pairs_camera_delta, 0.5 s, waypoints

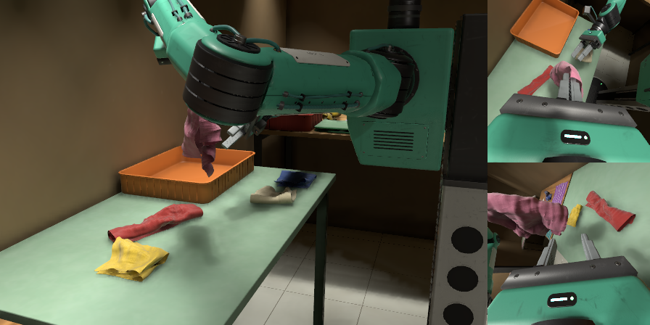R -38 -66 1282, -58 58 -57, -27 53 81, 50. L -114 -194 1086, 15 50 85, 99 -4 -15, 2. Base. Camera 489, -1 -97 -26

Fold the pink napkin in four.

L: position x=+0 y=+3 z=-3 rotation rx=-3.0 ry=-8.7 rz=-15.4 grip=+2 | base forward=+0 left=+0 turn_left=+0.0
